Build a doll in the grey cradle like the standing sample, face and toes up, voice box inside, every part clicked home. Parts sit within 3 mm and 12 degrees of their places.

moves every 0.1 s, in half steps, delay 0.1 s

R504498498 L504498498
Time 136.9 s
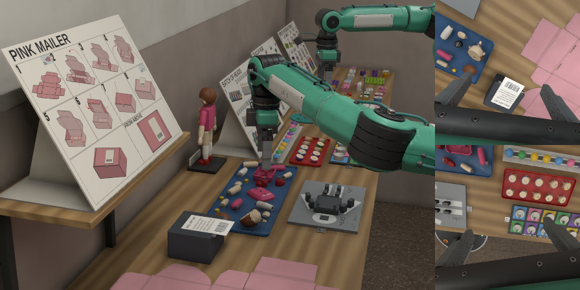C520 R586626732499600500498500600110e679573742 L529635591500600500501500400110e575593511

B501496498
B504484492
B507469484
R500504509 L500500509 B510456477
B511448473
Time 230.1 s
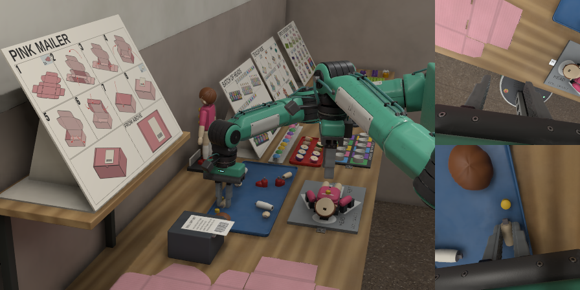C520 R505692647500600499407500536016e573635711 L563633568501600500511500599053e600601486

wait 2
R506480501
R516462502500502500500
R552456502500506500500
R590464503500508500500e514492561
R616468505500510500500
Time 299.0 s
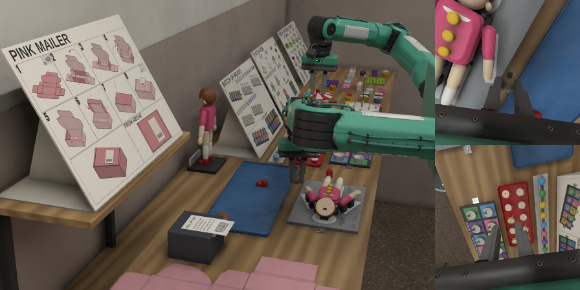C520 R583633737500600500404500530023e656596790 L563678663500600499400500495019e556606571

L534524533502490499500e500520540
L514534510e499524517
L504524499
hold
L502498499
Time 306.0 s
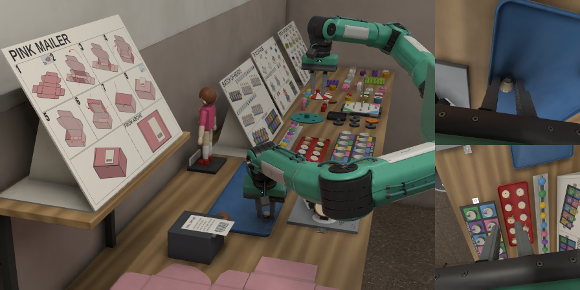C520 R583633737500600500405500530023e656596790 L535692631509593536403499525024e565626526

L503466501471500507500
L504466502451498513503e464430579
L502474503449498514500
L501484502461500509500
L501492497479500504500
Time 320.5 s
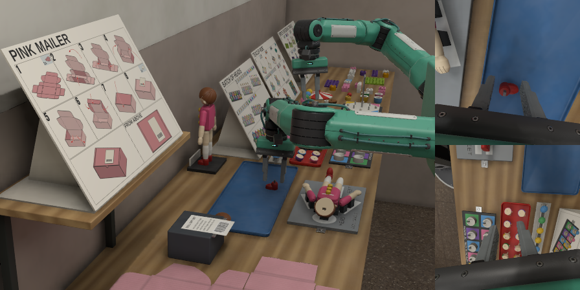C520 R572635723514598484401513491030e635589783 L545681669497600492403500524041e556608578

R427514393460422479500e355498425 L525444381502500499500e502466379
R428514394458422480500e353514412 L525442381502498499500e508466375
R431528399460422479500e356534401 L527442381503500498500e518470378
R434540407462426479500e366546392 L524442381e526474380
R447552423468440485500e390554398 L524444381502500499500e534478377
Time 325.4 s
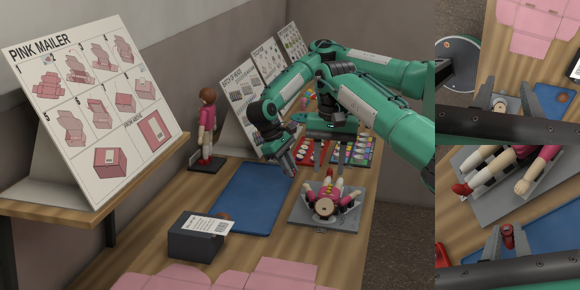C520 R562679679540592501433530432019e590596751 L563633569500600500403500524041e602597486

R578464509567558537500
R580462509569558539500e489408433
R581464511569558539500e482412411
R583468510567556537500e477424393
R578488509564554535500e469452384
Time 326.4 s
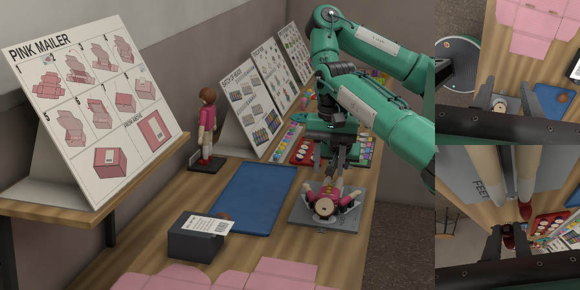C520 R596678683521571567405499530019e579577712 L563633568500600500403500524041e602596486

R503528501e488536503
Re495518503
hold
hold
hold
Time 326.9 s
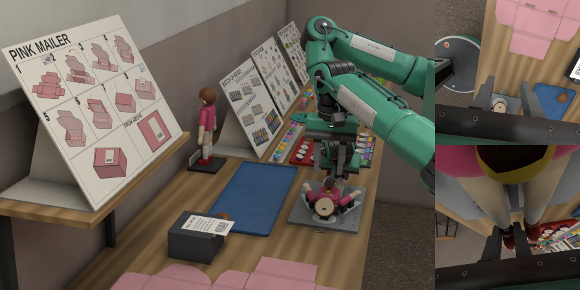C520 R596684682521571567405500531019e578581713 L563633568500600500403500524041e602596486

R502504499
R499508496498500501500
R500506493
R499500491
R498498489
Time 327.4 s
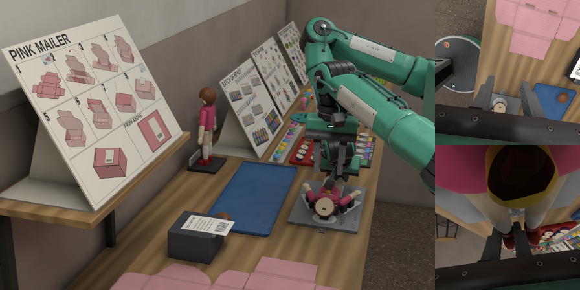C520 R596685681521572566405499531019e577582712 L563633568500600500403500524041e602596486

R498500489
R498500487
R497500485
R497502485
R496502483
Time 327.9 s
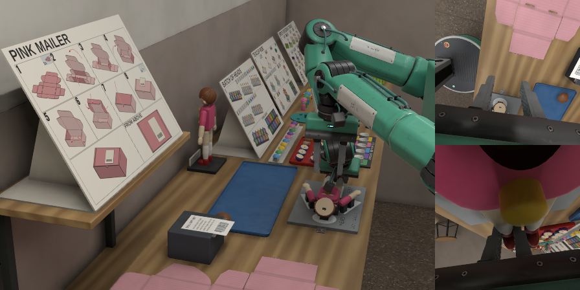C520 R595685678521571567405499531019e576583709 L563633569500600500403500524041e602596486

R496502483
hold
hold
R501500490
R504500495497504502500
R508498497
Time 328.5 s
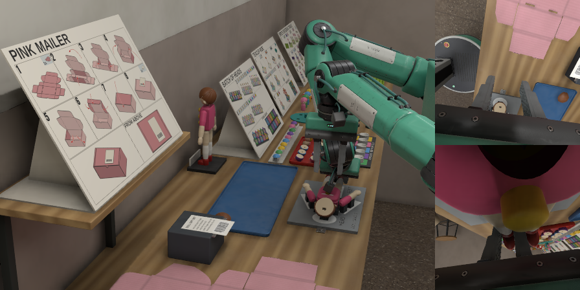C520 R595685678522571567405499532019e576584709 L563633569500600500403500524041e602597486

R508498502497504499500
R507498503497504499500
R504498502498502501510
R504498502498500501504
hold
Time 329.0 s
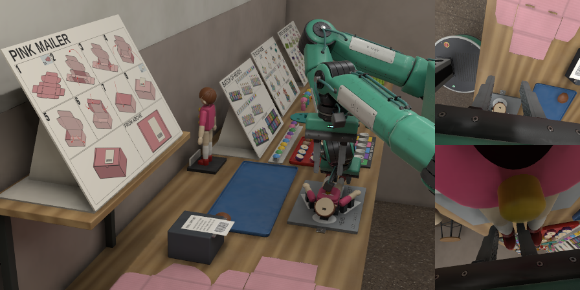C520 R596685678523572566406499534023e576583710 L563633568500600500403500524041e602596486

R499498503500498500500
R495498503500496500500
R495500503500496500500
R495500503500496500500
R499500503500496500500
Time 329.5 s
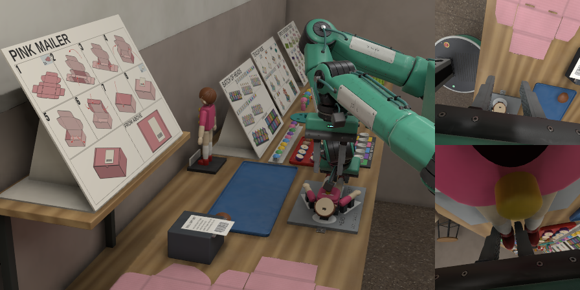C520 R595685679521572566405500531023e576583710 L563633568500600500403500524041e602596486

R504498502
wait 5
R501500502
hold
hold
R503500501
hold
R501496502 L501500504500498500518
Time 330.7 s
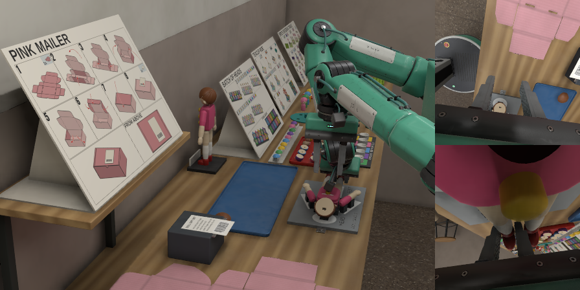C520 R595685679520572566405499530023e576583710 L563633568500600500403500524041e602596486

R501480502 L490510514499488498500
R502460503 L474522526496476498500
R498434516497500502500e529446536 L451542546495456496500
R495416532491500504500e548430569 L434558563492438496500
R491414559480500506500e574430619 L423568575491428494500
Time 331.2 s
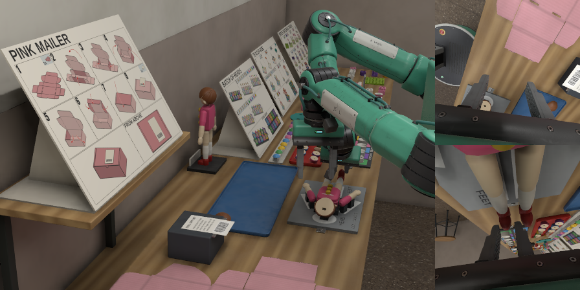C520 R594672682519574564405499530023e583573718 L553642577504600497400503494059e591596495

R486422584469500508500e601446661 L419570580491424494500
R484430599465502509500 L417572581492422496500
R482434603463502510500 L417572581492422496500
R481436601464500511500 L416574579492422496500
R481436601464500511500 L416574579492422496500e434528608
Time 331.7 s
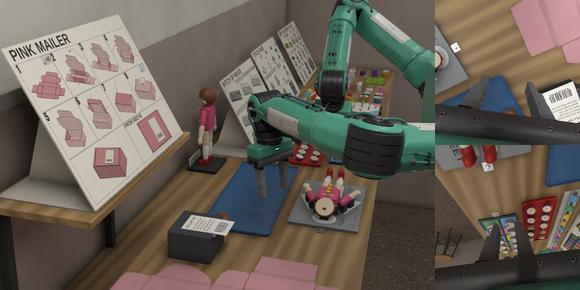C520 R589653706512592538405500530023e617567764 L531661598513599495428506431059e570600519

R481436601464500511500 L416574579491422494500e442530612
R479436600464500511500 L416572579492422496500e449538615
R481438594466500510500 L417570578492424496500e457548617
R484442585471500510500 L423566572493430497500e468546612
R489454563478500507500 L441550553496446498500
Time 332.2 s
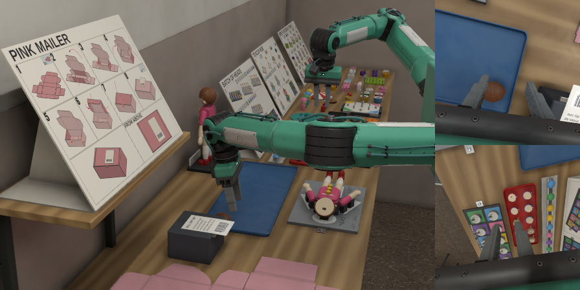C520 R584637732502600507405500530023e654587788 L510681619522598499489501401059e557609549

R492468539486500504500 L462532533497464499500
R497482517 L480514513500482500500
hold
hold
hold
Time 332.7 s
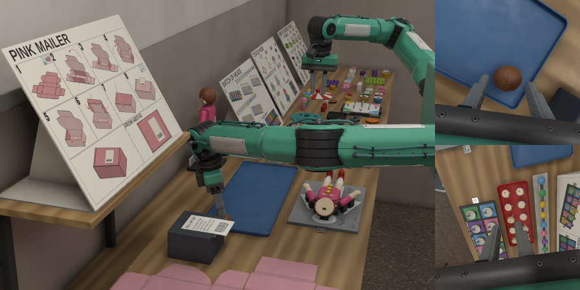C520 R583633738500600500405500530023e659591789 L504685624523597501505500400059e556613556

hold
L502498499
R501498494
L502498496
R501496494
L501498497
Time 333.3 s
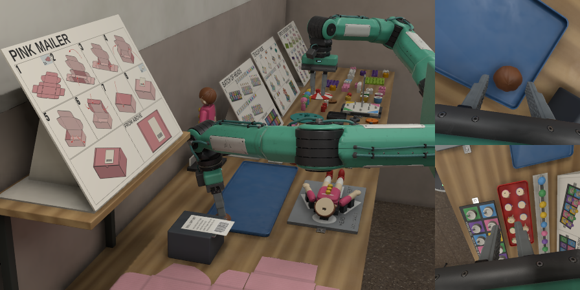C520 R583633737500600500405500530023e658591789 L504685623523597501505500400059e556613556

hold
hold
L505508497497496499500
L508518497497494499500
L509524499
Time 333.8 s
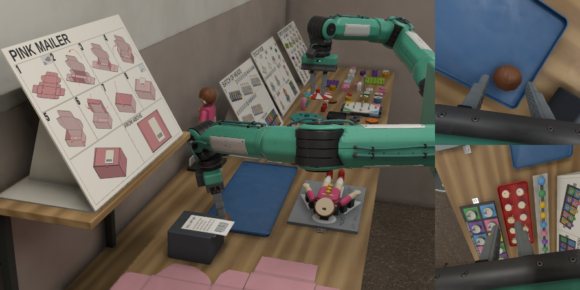C520 R583633737500600500405500530023e658591789 L505686623523597501507499400059e556614557

L506524498
L508522497
L508518497
L506510498
hold
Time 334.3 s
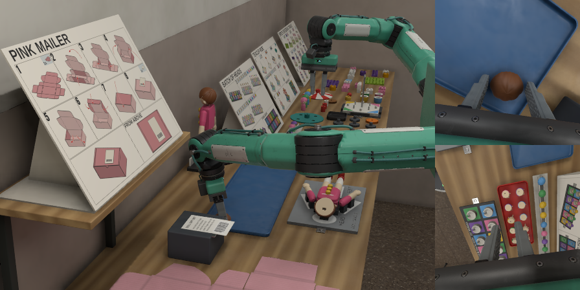C520 R583633737500600500405500530023e658591789 L506692623523597501508499400059e556617556

hold
hold
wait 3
L502498499501500502460
L502498499501500502460
L501498497500500500460
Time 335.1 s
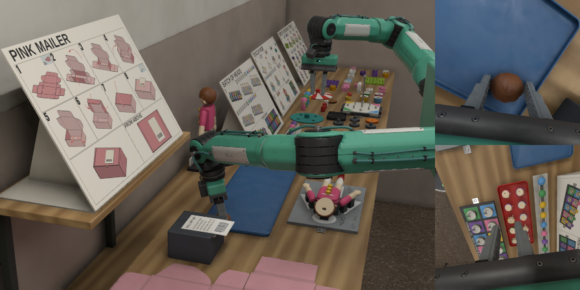C520 R583633737500600500405500530023e658591789 L506693624522598501508499400053e556617556

L501498497500500500490
L502498499500500500490
L503498498500500500490
hold
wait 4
L506480498503502501500
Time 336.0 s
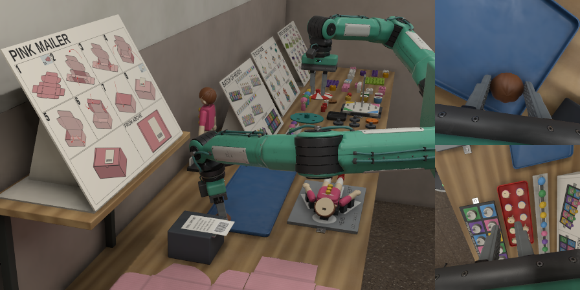C520 R583633737500600500405500530023e658591789 L506693623523597501508499400052e556617556

L516464499508510502500
R503498498 L545464499524536508500e510484436
L578478499539560512500e521498400
L598484500550574515500e532512385
L604488501553578515500
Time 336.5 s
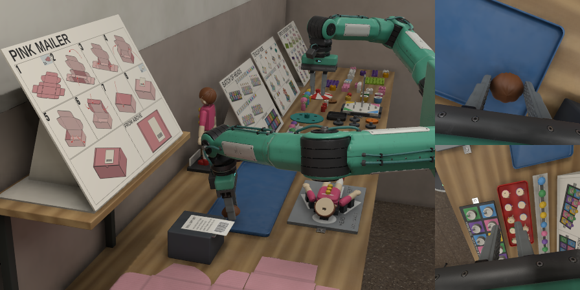C520 R583633737500600500405500530023e658591789 L517686624518597514477518404052e560615537

L604488501551578516500
L605488503551578519500
L605488503552576528500e549542418
L604488501552572535500
L604488498551568541500
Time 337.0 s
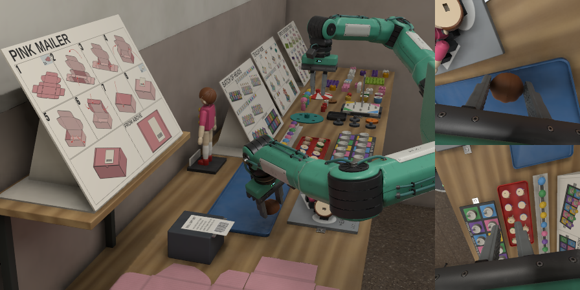C520 R583633737500600500405500530023e658591789 L544683624520587545419540458052e573625513

L604488498553566544500
L603486499553564544500
L598486500550560544500e559536447
L575498501538546532500
L545510499523528521500
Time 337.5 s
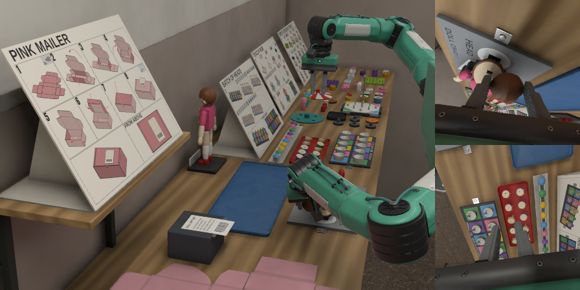C520 R583633737500600500405500530023e658591789 L570680624522568570403507523052e588635497

L522510500511514509500
hold
hold
hold
hold
L502502499
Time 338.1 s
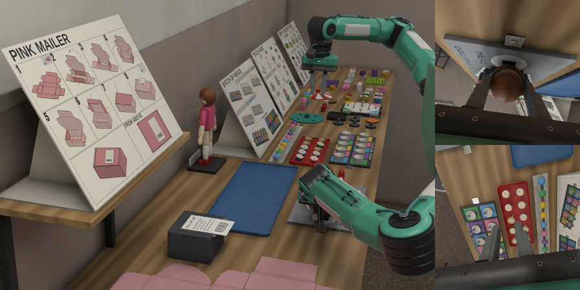C520 R583633737500600500405500530023e658591789 L574682624524564573405499532052e590637496

L503504501
L503504501501500497500
hold
L503500501
L504502502
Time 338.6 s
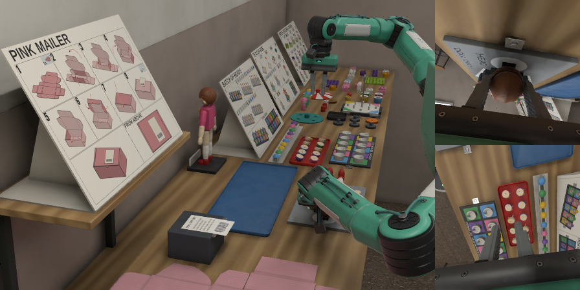C520 R583633737500600500405500530023e658591789 L574683625525564573405500532052e590638497

L505504504
L503504505
hold
hold
hold
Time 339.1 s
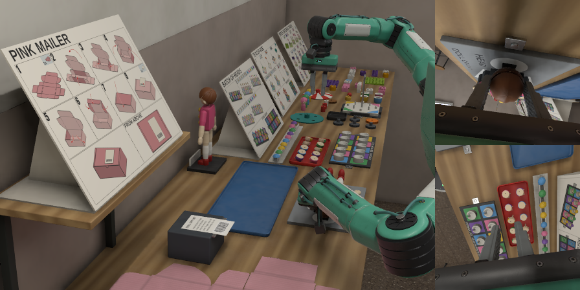C520 R583633737500600500405500530023e658591789 L574683626525564573405500532052e589639497

L504500499
hold
hold
L504500499500500500510
L504500499500500500503
L502498499
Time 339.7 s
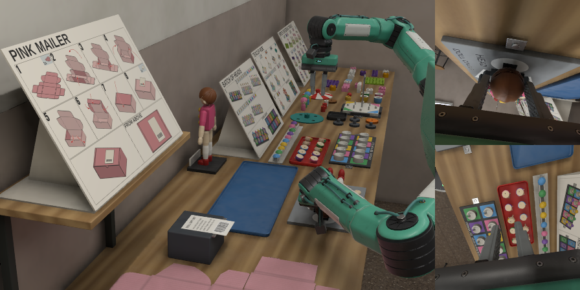C520 R583633737500600500405500530023e658591789 L575684626525564573405500532056e589639497

L499490491
L495484482
L493480478
L494480480
L497488488500498500500
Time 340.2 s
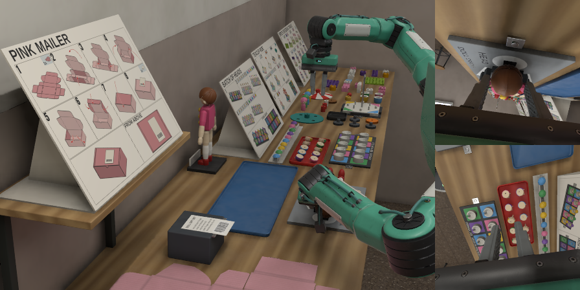C520 R583633737500600500405500530023e658591789 L573680622525564573405500532055e592637494

hold
L502498499
hold
L502498499500500500475
hold
hold
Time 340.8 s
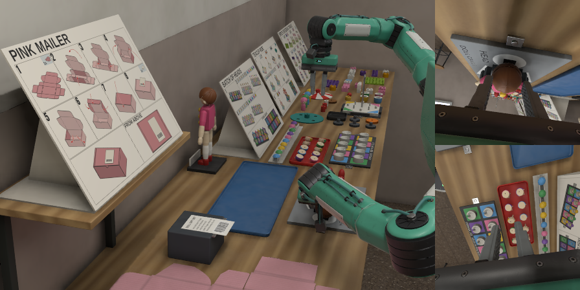C520 R583633737500600500405500530023e658591789 L573680621524564573405500531030e592636494

hold
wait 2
L502502503
L506506508
L505510511
L505510511
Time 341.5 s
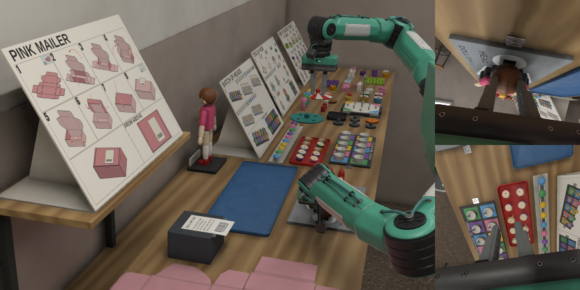C520 R583633737500600500405500530023e658591789 L574681623524564573405500531030e591637495

L506510513
L508514516
L508514516498500501500
hold
hold
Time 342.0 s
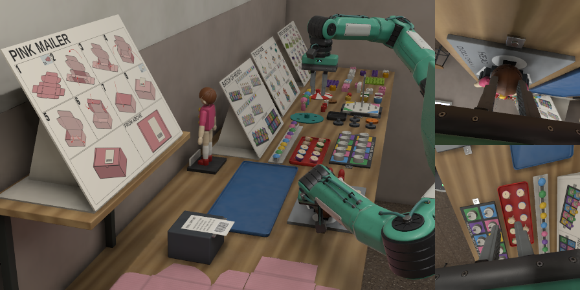C520 R583633736500600501405500530023e658591789 L574681623524564573405500531030e591638495

hold
L504506507
R502498503498500501500 L503500501
L500494493
R503498501 L500490488
L499490488
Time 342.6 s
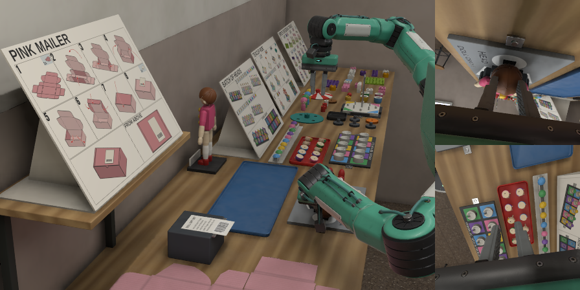C520 R583633738500600500405500530023e659591790 L573680622524564573405500531030e592637495

hold
hold
hold
L498486494
L497470485e505480489
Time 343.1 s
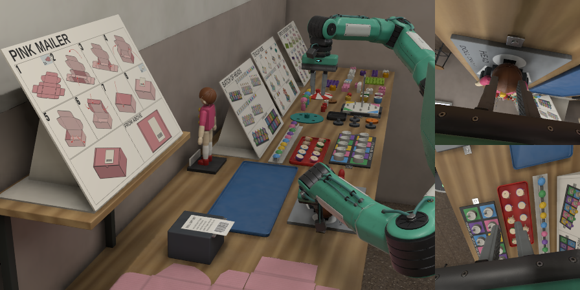C520 R583633737500600500405500530023e659591789 L573679621524564573405500531030e592636494

L493450476e511472483
L493434471500500500540e514470481
L496418472500500500540e516468480
L498410475500500500540e512466485
L499408477500502500540e508468490
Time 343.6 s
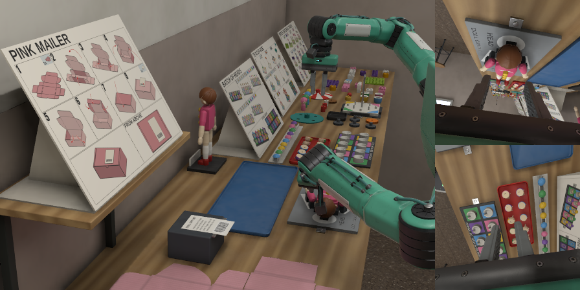C520 R583633737500600500405500530023e659591789 L571661614523565573405499531072e596628489

L498412479502502499538e506466491
L500430486502500499500e506476491
L501452490
L501476494
hold
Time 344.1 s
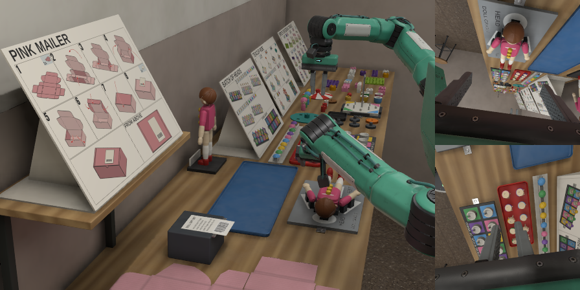C520 R583633737500600500405500530023e659591789 L571645611524564573405500531110e598622487

hold
hold
hold
hold
hold
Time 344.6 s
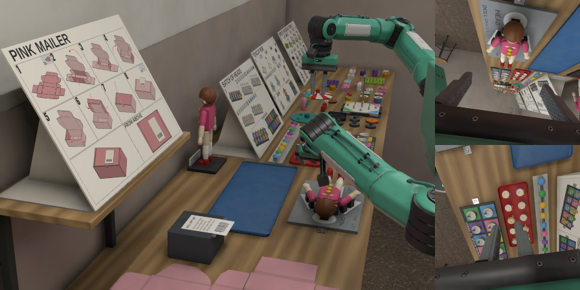C520 R583633737500600500405500530023e659591789 L571645611524564573405500531110e597622487

hold
hold
hold
hold
hold
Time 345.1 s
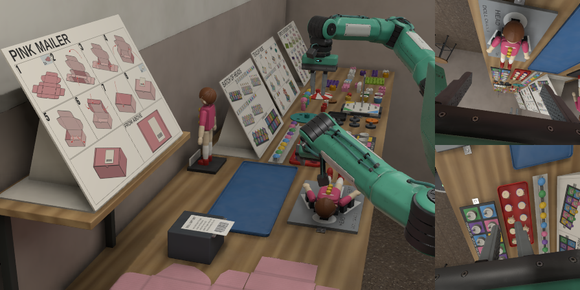C520 R583633737500600500405500530023e659591789 L571645611524564573405500531110e597622487

done
